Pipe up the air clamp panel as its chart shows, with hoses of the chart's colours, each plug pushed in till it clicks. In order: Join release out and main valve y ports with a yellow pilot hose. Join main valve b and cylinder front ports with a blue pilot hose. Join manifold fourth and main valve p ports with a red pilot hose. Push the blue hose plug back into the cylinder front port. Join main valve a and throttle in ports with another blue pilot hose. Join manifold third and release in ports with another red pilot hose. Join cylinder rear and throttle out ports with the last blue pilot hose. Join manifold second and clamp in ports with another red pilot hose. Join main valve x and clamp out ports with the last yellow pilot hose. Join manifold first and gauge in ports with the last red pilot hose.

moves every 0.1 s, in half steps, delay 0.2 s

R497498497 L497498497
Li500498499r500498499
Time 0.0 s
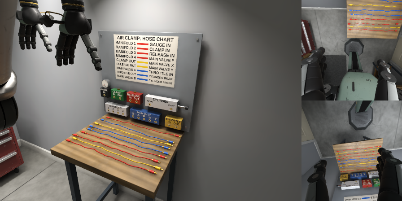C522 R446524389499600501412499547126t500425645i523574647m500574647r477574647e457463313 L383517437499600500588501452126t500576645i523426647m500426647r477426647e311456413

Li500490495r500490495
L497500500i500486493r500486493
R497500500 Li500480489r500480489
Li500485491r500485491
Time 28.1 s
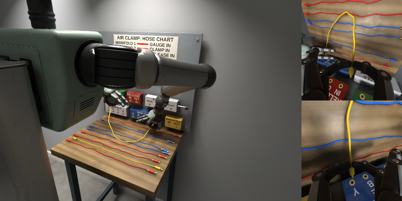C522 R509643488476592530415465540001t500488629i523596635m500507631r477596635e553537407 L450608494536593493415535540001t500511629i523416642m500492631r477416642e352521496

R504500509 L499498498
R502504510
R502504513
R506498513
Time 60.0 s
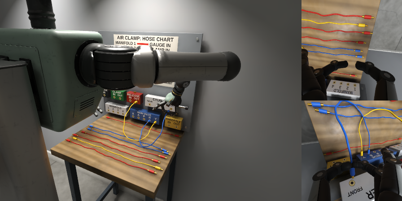C522 R532612475473594522415466539000t500490629i523579645m500508631r477579645e563524388 L409615481510600503409508542016t500517629i523398629m500484630r477399631e333520489

hold
hold
R504494500
R508492503
R509492505
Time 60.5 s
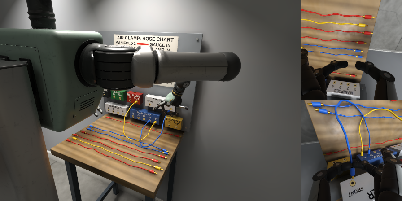C522 R532612475473594522415466539000t500490629i523579645m500508631r477579645e563524388 L409615481510600503409508542016t500517629i523398629m500484630r477399631e333520489

R509494505
R506498508
R503502512
R502506513
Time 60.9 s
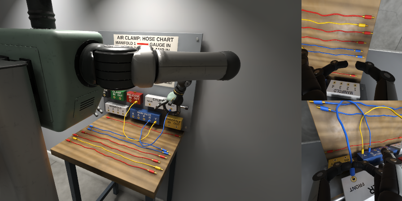C522 R534611477473593522415466539000t500490629i523579645m500508631r477579645e563523389 L409615481510600503409508542016t500517629i523398629m500484630r477399631e333520489

R503506512
R505500511
R507494510
R507490510
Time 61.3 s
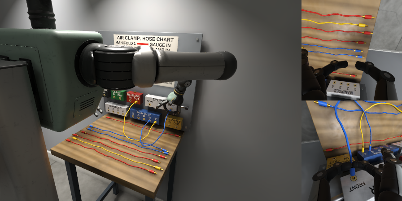C522 R535612480473594522415466539000t500490629i523579645m500508631r477579645e562524392 L409615481510600503409508542016t500517629i523398629m500484630r477399631e333520489

R507488510
R509486514
R510488517
R512488521t500521483m500467469r500499500
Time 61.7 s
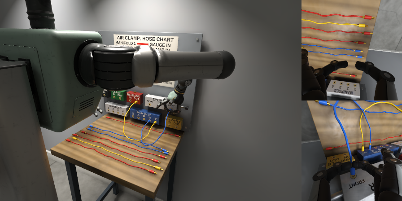C522 R536611481472594522414466539000t500490629i523579645m500508632r477579645e561524394 L409615481510599503409508542016t500517629i523398629m500484630r477399631e333520489

R515486528
R515484533
R519482535
R519480535
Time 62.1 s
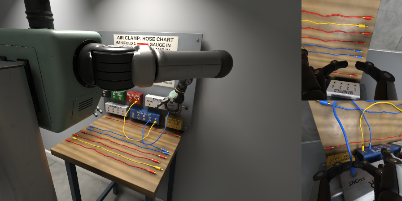C522 R537611482472594520414466539000t500490629i523579645m500508632r477578645e560523396 L409615480510599503409508542016t500517629i523398629m500484630r477399631e333520489

R518478533m500466467
R513484523e501484497
R505492511e507492488
R500496500t500522482m500466466e508496483
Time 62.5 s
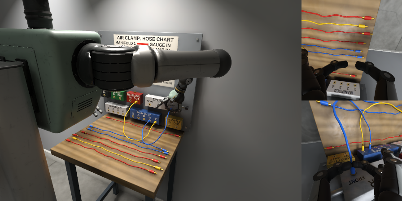C522 R537610482472594519414466539000t500490630i523579645m500508633r477578645e560523397 L409615480510599503409508542016t500517629i523398629m500484630r477399631e333520489

R497496493e508500483
R497496493
hold
hold
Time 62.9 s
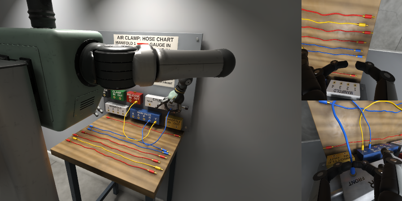C522 R536611482472594522414466539000t500491630i523579645m500508633r477578645e561522394 L409615482509600503409508542016t500517629i523398629m500484630r477399631e333520489

hold
hold
R501494497
R503494501
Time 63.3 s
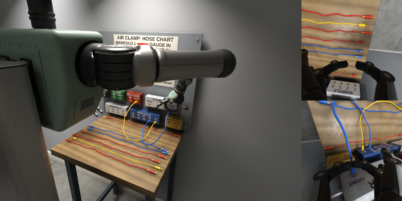C522 R536611481472594522415466539000t500491630i523579645m500508633r477578645e562522393 L409615481510600503409508542016t500517629i523398629m500484630r477399631e333520489

R507492510
R511488519
R515486526502502499500
R517484532
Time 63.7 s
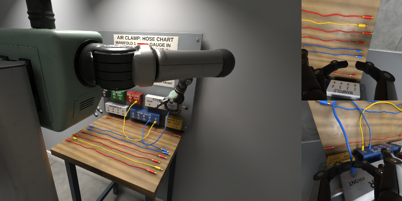C522 R537610481472594521414466539000t500491630i523579645m500508633r477578645e561522394 L409615481510599503409508542016t500517629i523398629m500484630r477399631e333520489

R518482533
R519480535
hold
R520478533
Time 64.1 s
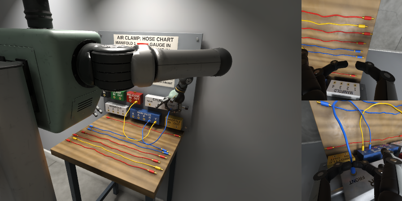C522 R537610481472594519414466539000t500491630i523579645m500508633r477578645e560522397 L409615480510599503409508542016t500517629i523398629m500484630r477399631e333520489

R521476534
R520476533t500522481m500465465
R514482524
R506490513
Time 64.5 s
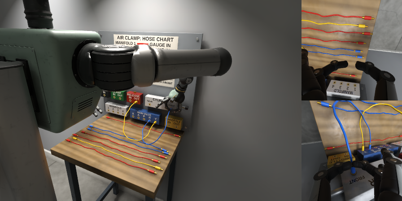C522 R537610481472594518414466539000t500491630i523579645m500508634r477578645e560522397 L409615480510599503409508542016t500517629i523398629m500484630r477399631e333520489

R502492504t500523480m500464464
R501494497
R498494496
hold
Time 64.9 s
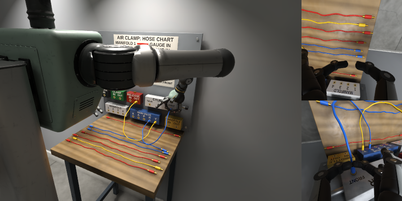C522 R537610481472594521415466539000t500491630i523579645m500508634r477578645e561522395 L409615481510600503409508542016t500517629i523398629m500484630r477399631e333520489

hold
hold
R502492499
R503492501
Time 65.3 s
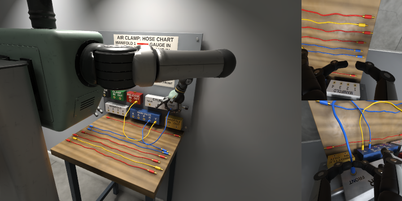C522 R537610481473594522415466539000t500491631i523579645m500508634r477578645e562522393 L409615481510600503409508542016t500517629i523398629m500484630r477399631e333520489

R508488512
R512486521
R516482530
R519480535
